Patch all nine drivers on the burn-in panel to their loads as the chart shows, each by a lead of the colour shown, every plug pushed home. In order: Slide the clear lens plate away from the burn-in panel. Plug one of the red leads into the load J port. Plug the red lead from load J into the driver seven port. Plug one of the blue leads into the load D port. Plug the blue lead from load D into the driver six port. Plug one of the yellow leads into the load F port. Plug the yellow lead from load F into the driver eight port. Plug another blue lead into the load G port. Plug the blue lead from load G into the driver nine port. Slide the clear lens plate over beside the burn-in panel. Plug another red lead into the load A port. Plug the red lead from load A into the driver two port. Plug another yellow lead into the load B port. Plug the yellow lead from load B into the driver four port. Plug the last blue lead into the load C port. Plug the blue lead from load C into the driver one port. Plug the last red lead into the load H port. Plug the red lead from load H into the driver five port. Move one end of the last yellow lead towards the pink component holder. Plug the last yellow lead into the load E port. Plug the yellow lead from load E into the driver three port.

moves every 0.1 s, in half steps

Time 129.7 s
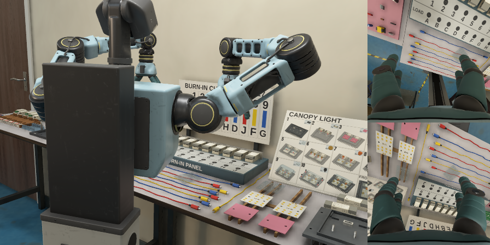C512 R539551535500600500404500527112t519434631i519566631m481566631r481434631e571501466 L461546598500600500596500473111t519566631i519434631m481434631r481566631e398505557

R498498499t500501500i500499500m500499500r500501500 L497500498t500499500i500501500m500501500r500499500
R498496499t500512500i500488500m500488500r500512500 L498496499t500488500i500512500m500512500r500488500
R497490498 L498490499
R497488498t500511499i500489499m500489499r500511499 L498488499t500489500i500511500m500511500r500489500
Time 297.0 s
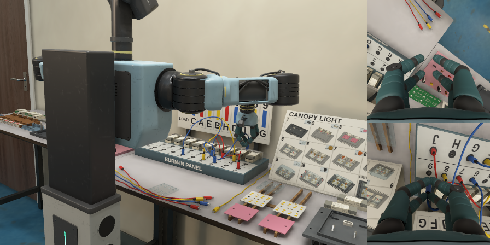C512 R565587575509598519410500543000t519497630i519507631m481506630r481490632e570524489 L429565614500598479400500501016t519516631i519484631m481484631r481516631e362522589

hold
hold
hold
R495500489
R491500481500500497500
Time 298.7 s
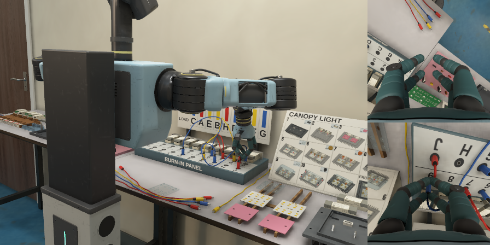C512 R565600575513598517410505543000t519497630i519507631m481506630r481490632e570528491 L429565614500598479400500501016t519516631i519484631m481484631r481516631e362522589

R503508502
R500508500501500498500
R500510500
R498512499
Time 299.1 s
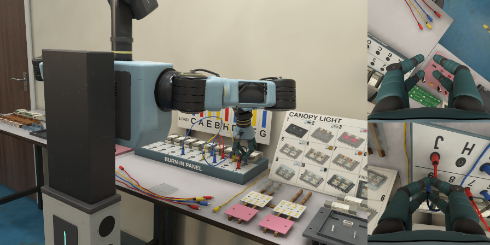C512 R565601575514597518410505543000t519497630i519507631m481506630r481490632e569529492 L429565614500598479400500501016t519516631i519484631m481484631r481516631e362522589

R500512497
R500512497
hold
hold
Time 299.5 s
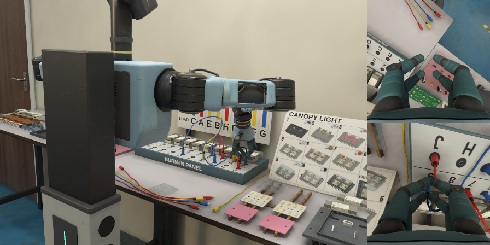C512 R565602576514597518410505543000t519497630i519507631m481505630r481490632e569529492 L428565614500598479400500501016t519516631i519484631m481484631r481516631e362522589

hold
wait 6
R501508496
R501512496
R501516496
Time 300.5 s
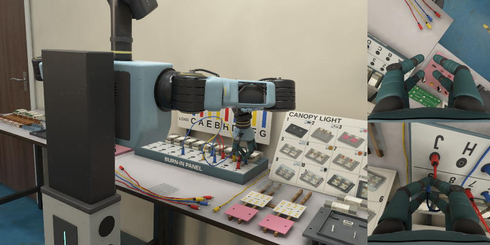C512 R565603576514597519410505543000t519497630i519507631m481505630r481490632e569529492 L428565614500598479400500501016t519516631i519484631m481484631r481516631e362522589

R501520496
R501522496
R501522496
hold
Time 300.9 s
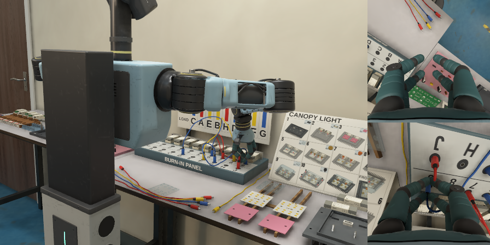C512 R565604575515597519410505543000t519497630i519507631m481505630r481489632e569530492 L428565614500598479400500501016t519516631i519484631m481484631r481516631e362522589

hold
R502506497
R501500498
R501498498
hold
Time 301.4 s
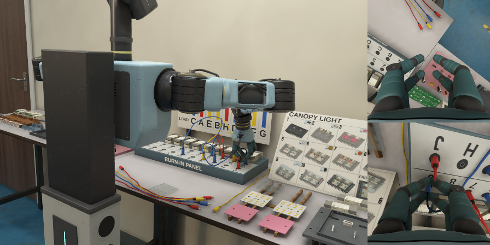C512 R565604575515597518410505543000t519497630i519507631m481505630r481490632e569530492 L429565614500598479400500501016t519516631i519484631m481484631r481516631e362522589

hold
hold
Rt500520487i500468478m500471480r500535477
Rt500508494i500483489m500485491r500521488
Rt500492499i500502498m500504499r500502497
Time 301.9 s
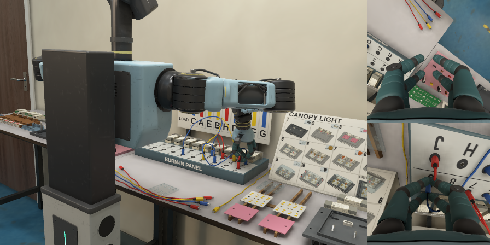C512 R565604575514597518410505543000t519496630i519506631m481506630r481489632e569530492 L429565614500598479400500501016t519516631i519484631m481484631r481516631e362522589

Rt500487501i500509500m500511501r500495499
Ri500511501m500511501r500494499
Ri500511502m500509502r500494500
Ri500509501m500503501r500497500
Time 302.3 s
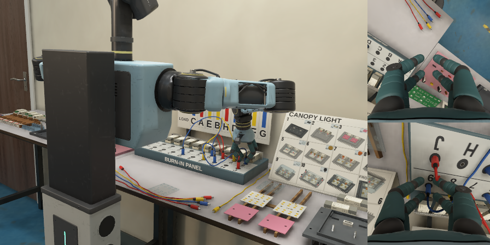C512 R565604575514597518410505543014t519484631i519515631m481516631r481484631e569530492 L429565614500598479400500501016t519516631i519484631m481484631r481516631e362522589

hold
R500488497r500501500
R500470497
R500438497i500501501e504470495
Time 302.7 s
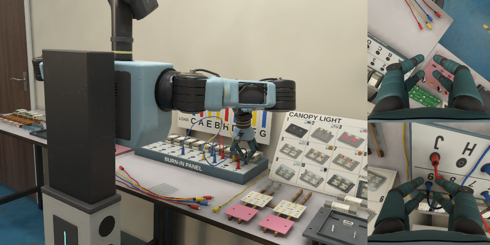C512 R565602575514597518410505543020t519484631i519520631m481517631r481484631e569529492 L429565614500598479400500501016t519516631i519484631m481484631r481516631e362522589

R500404497i500500501e503458492
R495382494i500498500e503448490
R485378489499502502500i500496499
R460402476494502505500t500498500i500498499m500502500r500498500
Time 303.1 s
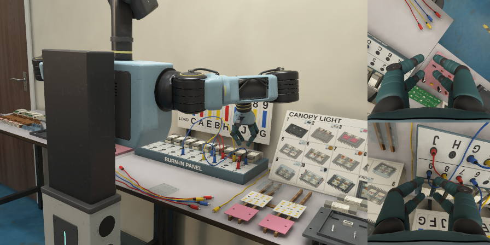C512 R564584575514597518410505543018t519484631i519518631m481517631r481484631e570522490 L429565614500598479400500501016t519516631i519484631m481484631r481516631e362522588

R429442458490504507500
R396484442485506511500m500501500
R374514428481508513500
R360530421479510515500e497502510
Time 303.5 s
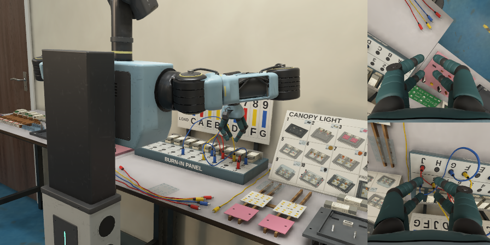C512 R548581566509599510411503546020t519482631i519518631m481518631r481482631e570520489 L429565614500598479400500501016t519516631i519484631m481484631r481516631e362522589

R355538417478510516500
R352542415478510516500
R352542415478510516500
R352542415478510516500
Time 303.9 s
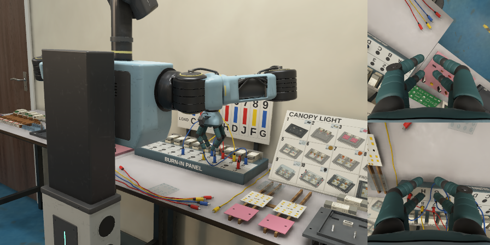C512 R524587553502600499414502551020t519482631i519518631m481518631r481482631e569521492 L429565614500598479400500501016t519516631i519484631m481484631r481516631e362522589

R352542415478510516500e482522549
R352542415478510516500e476526557
R352542417480510518500e470528562
R358546419480510518500
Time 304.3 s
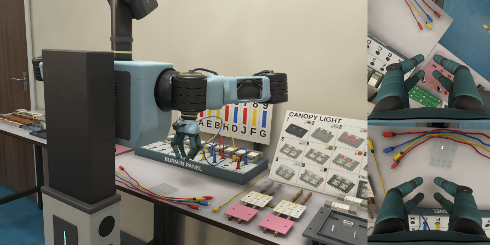C512 R501594540494599489417501555020t519482631i519518631m481518631r481482631e566525501 L429565614500598479400500501016t519516631i519484631m481484631r481516631e362522589

R369552425481508516500
R394568438485508514500
R427590454489504509500
R457602471494504508500
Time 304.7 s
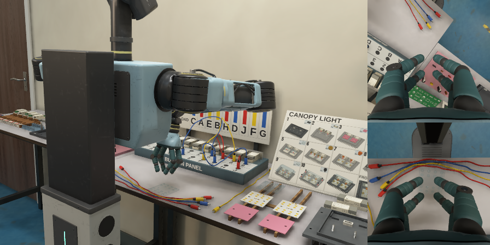C512 R485605532487597481419501558020t519482631i519518631m481518631r481482631e560533509 L428565614500598479400500501016t519516631i519484631m481484631r481516631e362522589

R480600483
R491582491
R498556496
R500532500
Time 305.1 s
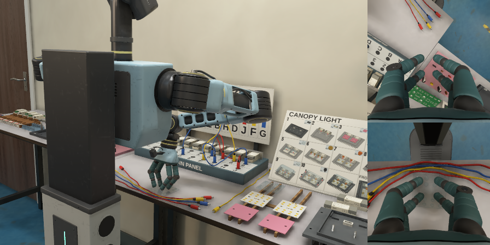C512 R483618530485597480419500559020t519482631i519518631m481518631r481482631e558541510 L429565614500598479400500501016t519516631i519484631m481484631r481516631e362522589

R505514506
R514508515
R524508528
R530508537m500502501
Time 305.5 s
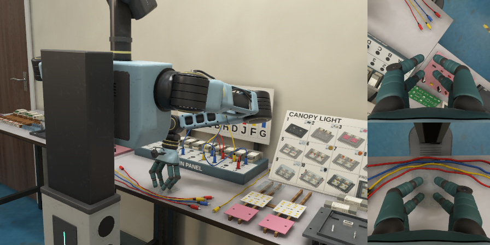C512 R485618533485597480419500559020t519482631i519518631m481516630r481483630e558541510 L428565614500598479400500501016t519516631i519484631m481484631r481516631e362522589

R533508544r500499501e500490503
R534508545m500503501e500490503
R536508546
R536508546r500498502
